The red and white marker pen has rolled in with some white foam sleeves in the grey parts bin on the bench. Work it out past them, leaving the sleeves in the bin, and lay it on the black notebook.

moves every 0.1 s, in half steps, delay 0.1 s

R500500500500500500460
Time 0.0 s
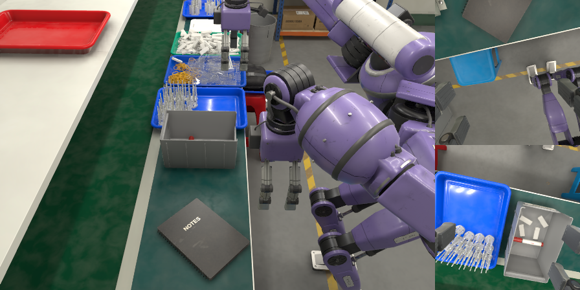C542 R512639499500600500497500400128e560593567 L530650383500600500503500600128e584608322

R491506494500506500460
R477518483500516500460
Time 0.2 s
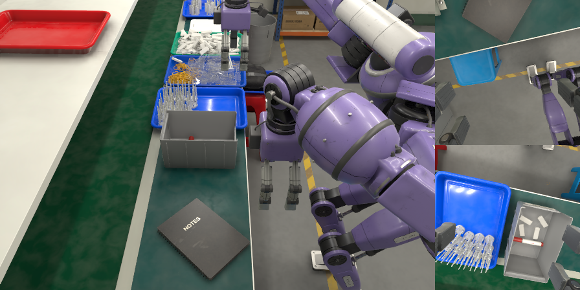C542 R512639499500600500495500400128e560593566 L530650383500600500503500600128e584608322

R468524477500524500500
R466524477500530500500
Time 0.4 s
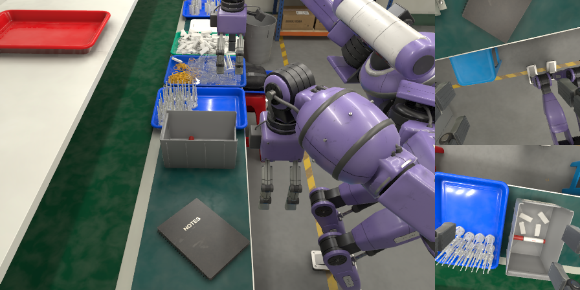C542 R508642496500600500486500401118e556593564 L530650383500600500503500600128e584608322

R468522477500534500460
R470522477500536502460
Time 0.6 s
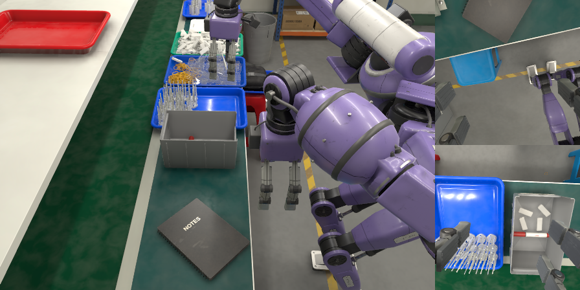C542 R504644494501600500473500404088e553593561 L530650383500600500503500600128e584608322

R470520477500536502460e480496478
R470522479500536500460e480496478
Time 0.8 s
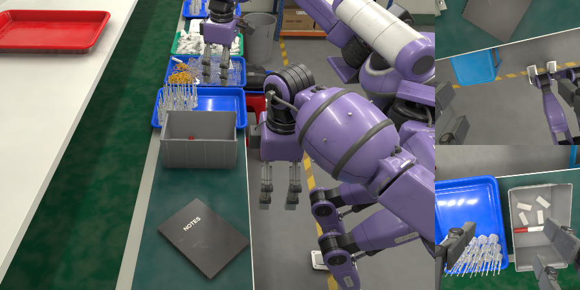C542 R501647491500600500460500408084e551593559 L530650383500600500503500600128e584608322

R470522479500536500460e478500477
R470522477500536502466e478502477
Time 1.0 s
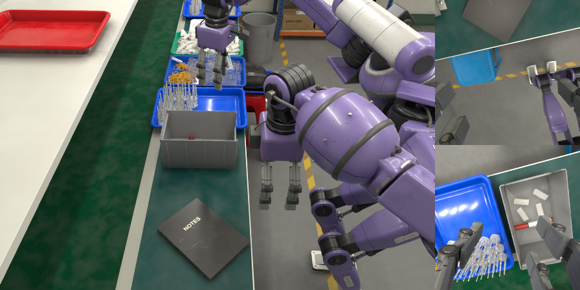C542 R498649489501600500447501415050e548593556 L530650383500600500503500600128e584608322

R470522477500534502500e479500475
R470524479500534502500
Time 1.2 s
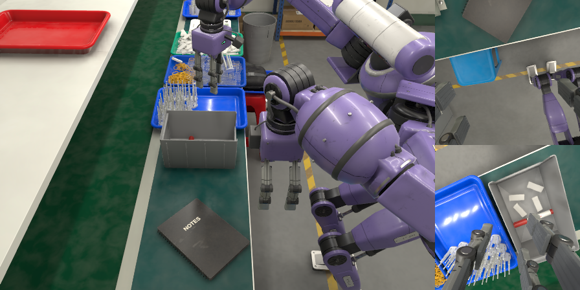C542 R494652486500600500436500423035e546593553 L530650383500600500503500600128e584608322

R470524479500536500500
R471524480500536500500
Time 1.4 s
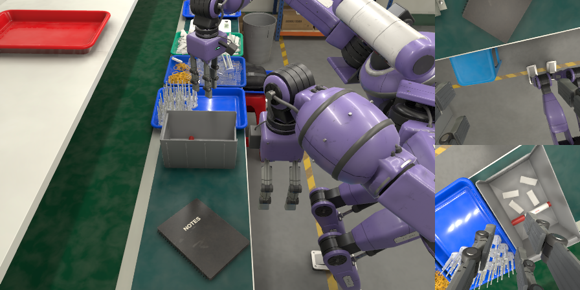C542 R491654484501600500426501433036e543594550 L530650383500600500503500600128e584607322

R472524478500536502500
R472526478500536502500
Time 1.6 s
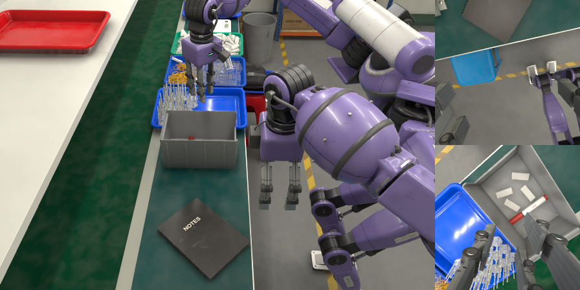C542 R488657482500600500417500444036e540594547 L530650383500600500503500600128e584607322

R471528480500536502500
R471528482500536500500e483504474
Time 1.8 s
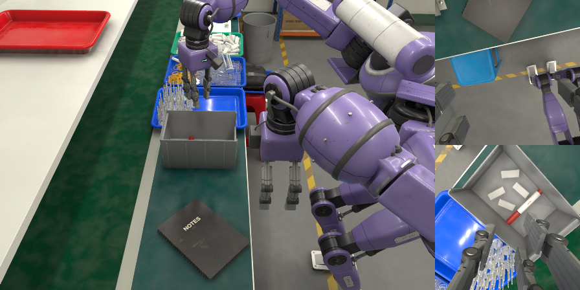C542 R484660479500600500410500456036e538595544 L530650383500600500503500600128e584607322

R475528483498534500500e485502474
R475530481498534502500
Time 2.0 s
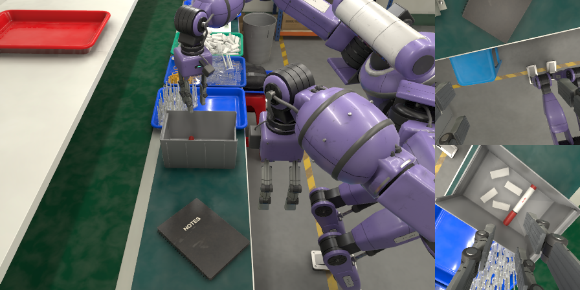C542 R481663477501600500405501469036e536596541 L529650383500600500503500600128e584608322

R477532483500536502500
R479534485500536500500
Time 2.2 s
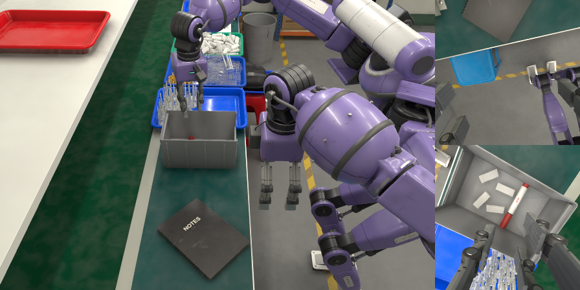C542 R479667475500600500402500483036e534597538 L530650383500600500503500600128e584608322

R482540488500532500500
R488546491500526502500
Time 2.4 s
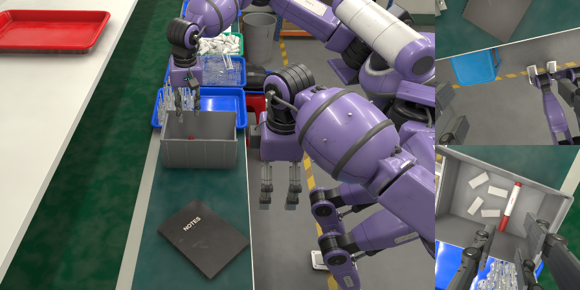C542 R477671474501600500400501496036e532599536 L530650383500600500503500600128e584608322

R493534494500518502500
R498514498
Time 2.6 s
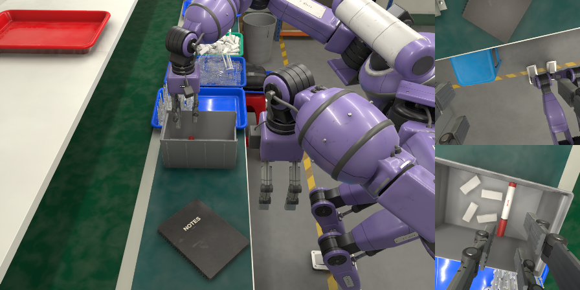C542 R476676473500600500400500503036e531600535 L529650383500600500503500600128e584608322

hold
hold
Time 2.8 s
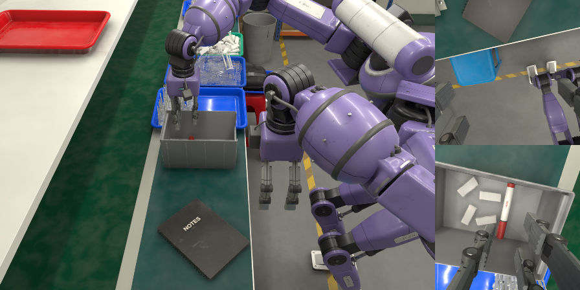C542 R476676473500600500400500504036e531600535 L530650383500600500503500600128e584608322

R500504500
R502528498
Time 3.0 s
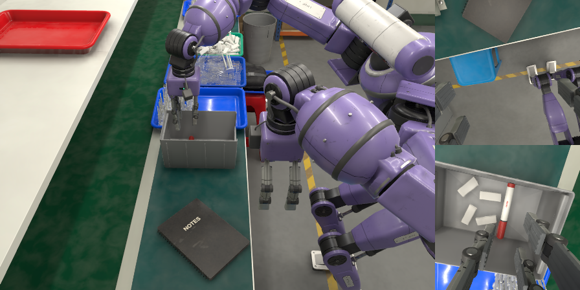C542 R476676473500600500400500503036e531601535 L530650383500600500503500600128e584608322

R503556496
R503578495e487530495
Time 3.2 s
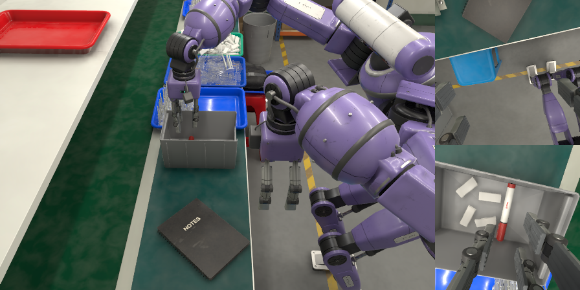C542 R476682473500600500400500503036e530603535 L530650383500600500503500600128e584608322

R505590495e486530491
R505584495
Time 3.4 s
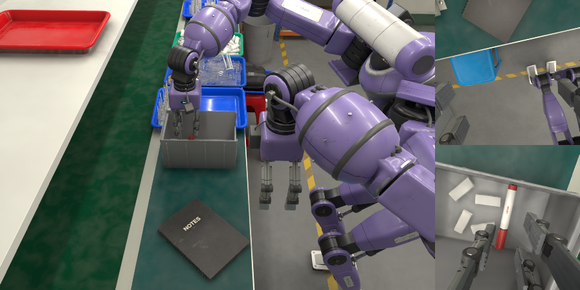C542 R477692472500600500400500503036e529607534 L529650383500600500503500600128e584607322

R503572496
R500554500
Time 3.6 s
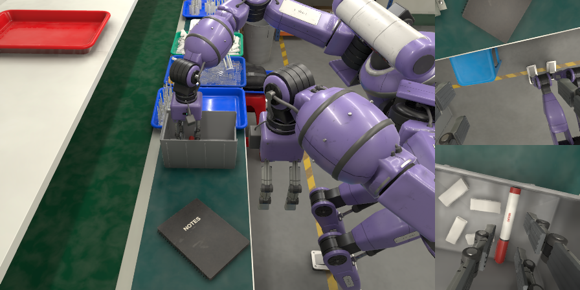C542 R477700472500600500400500503036e527611533 L530650383500600500503500600128e584607322

R500540500500498500475
R502522500
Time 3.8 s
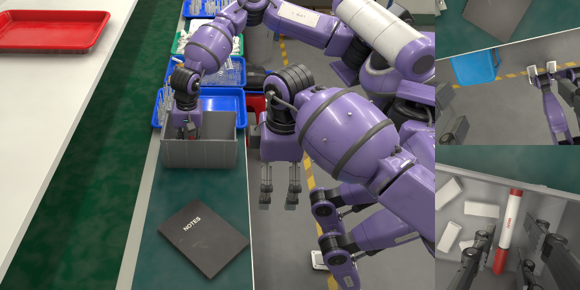C542 R477705472500600500400500503036e526613533 L530650383500600500503500600128e584607322

R502510500
R500502500
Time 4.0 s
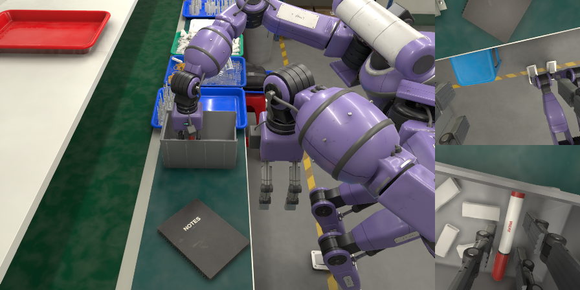C542 R477706472500600500400500503020e526614533 L530650383500600500503500600128e584607322

hold
hold
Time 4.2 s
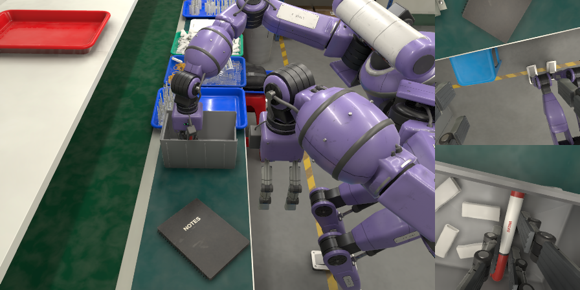C542 R477706472500600500400500503016e526614533 L530650383500600500503500600128e584607322

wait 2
R500476500
R500450500
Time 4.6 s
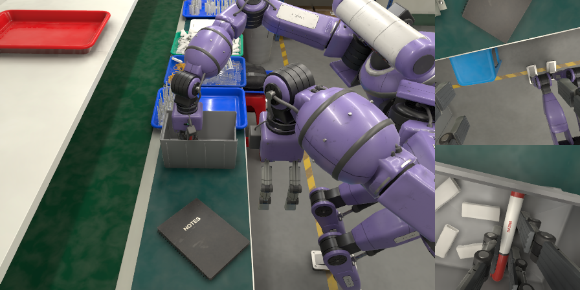C542 R477706472500600500400500503016e527613533 L530650383500600500503500600128e584607322

R500426500
R500416500e515456505
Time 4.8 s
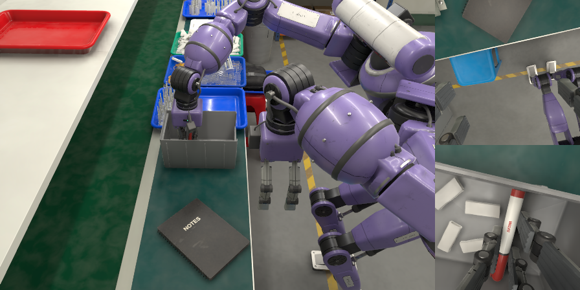C542 R477699472500600500400500502016e528609534 L530650383500600500503500600128e584607322

R498408500
R500410500
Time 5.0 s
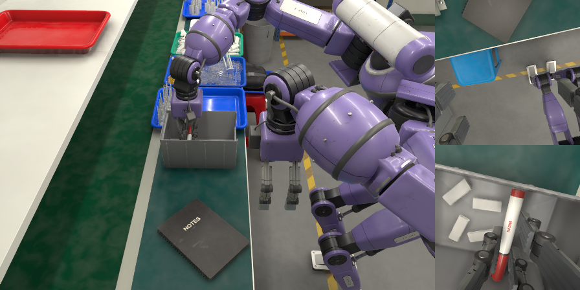C542 R477689472500600500400500502016e530604535 L530650383500600500503500600128e584608322

R500418500
R500432500
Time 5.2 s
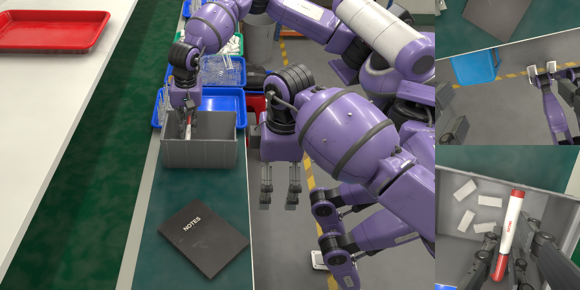C542 R477679472500600500400500503016e531601535 L530650383500600500503500600128e584607322

R500462500
hold
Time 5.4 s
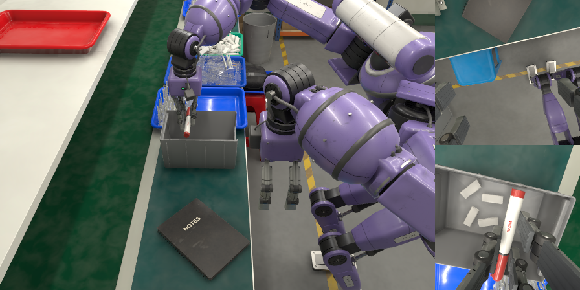C542 R477672472500600500400500502016e532599535 L530650383500600500503500600128e584607322

R500502500
hold
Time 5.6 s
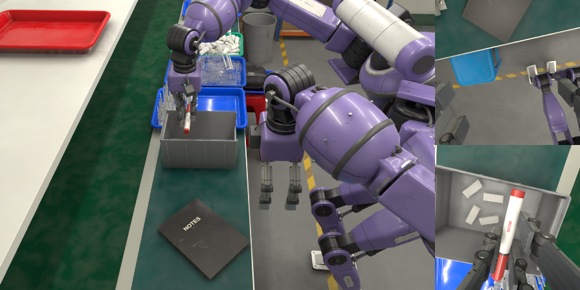C542 R477672472500600500400500502016e532599535 L530650383500600500503500600128e584608322

R501500496
R503500474
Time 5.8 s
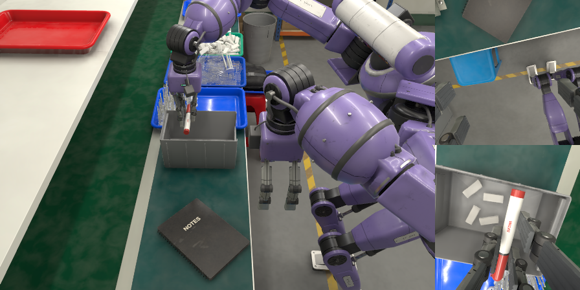C542 R477672472500600500400500503016e532599535 L530650383500600500503500600128e584608322

R507500446e488492461
R512500421500498500500e483490443
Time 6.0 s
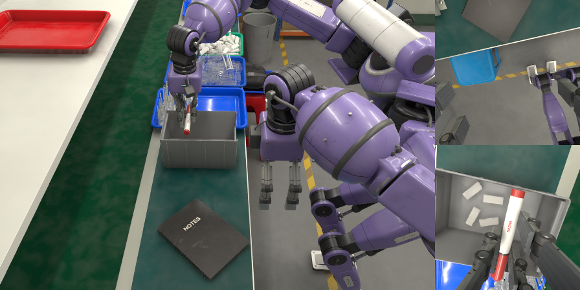C542 R478672468500600500400500503016e530598531 L530650383500600500503500600128e584608322

R516498403500496500500e481494433
R517498397500494502500e481496425
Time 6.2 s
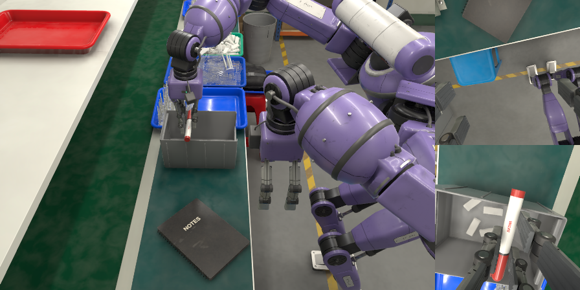C542 R479672458500600500400500502016e528597523 L529650383500600500503500600128e584608322

R517500397500494502500
R517502399500494500500
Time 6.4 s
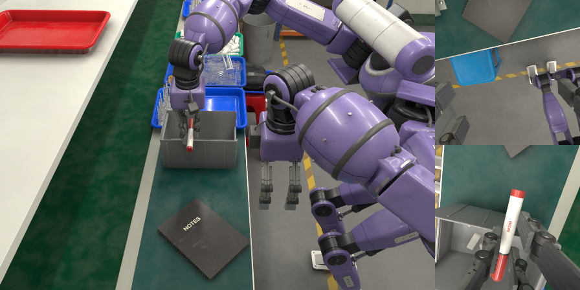C542 R481672447500600500400500499016e526597514 L530650383500600500503500600128e584608322

R517506399500492500500
R515510399498494500500
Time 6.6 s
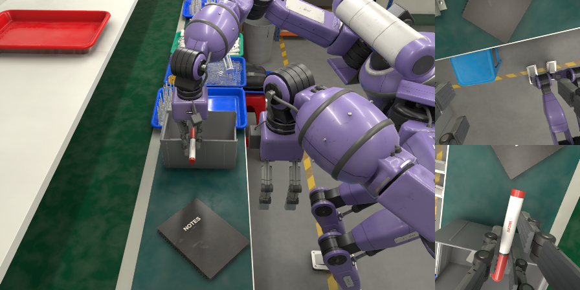C542 R483672435500600501400500497016e525599505 L530650383500600500503500600128e584608322

R515512399498494502500
R517518399500494502500e502514411
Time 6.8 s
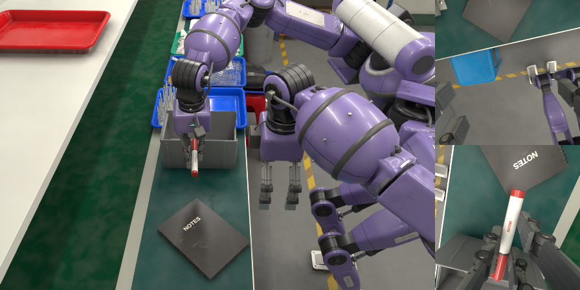C542 R485673424501600500400501494016e524601495 L530650383500600500503500600128e584608322

R516524401500494502500e505518405
R516534405498494502500
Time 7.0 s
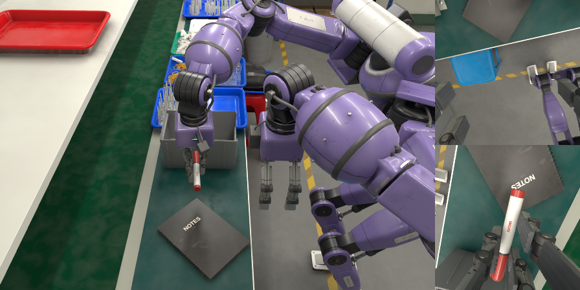C542 R487676413500600501400500492016e525603484 L530650383500600500503500600128e584608322

R515544409498494500500
R512558421500494500500
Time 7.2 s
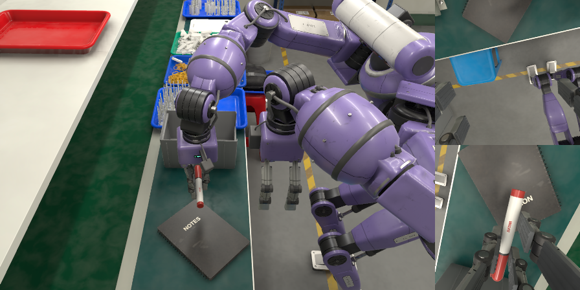C542 R488680402500600500401500490016e526608474 L530650383500600500503500600128e584608322

R510570433500494502500
R505574456
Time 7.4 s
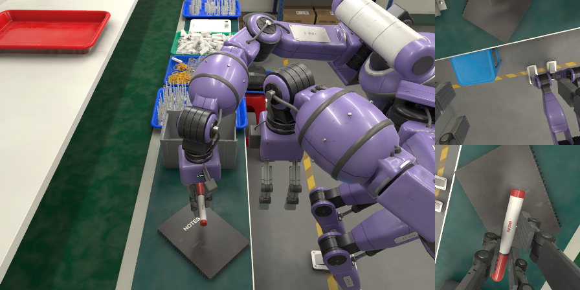C542 R490687394501600501401501487016e527614466 L530650383500600500503500600128e584608322

R503570476498498502500
R500558492
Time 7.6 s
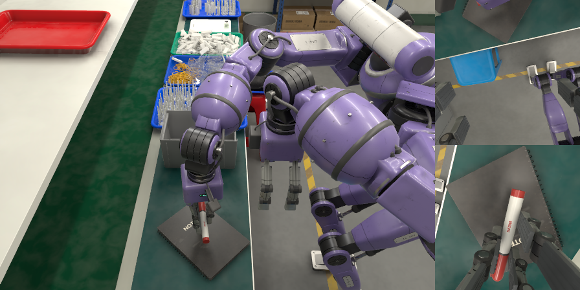C542 R490695389500600501401500486016e528619463 L530650383500600500503500600128e584608322

R498544500
R500528502
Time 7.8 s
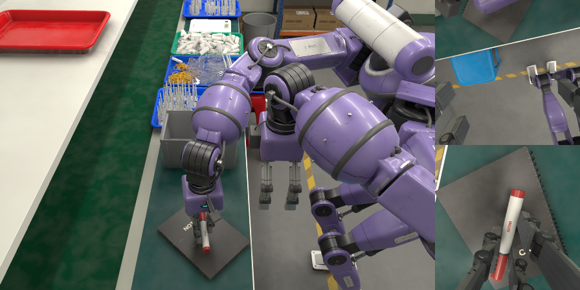C542 R490701389500600500401500486016e527622462 L530650383500600500503500600128e584608322

R500518502
R500508500
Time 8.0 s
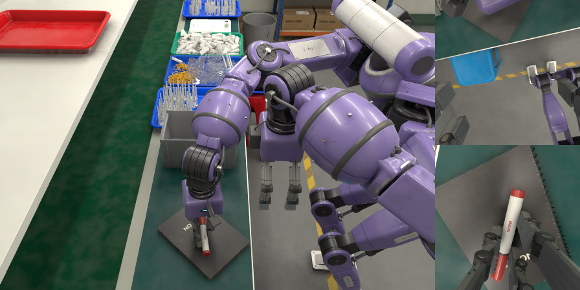C542 R490704389500600500401500486016e527623462 L530650383500600500503500600128e584608322

R500502500
hold
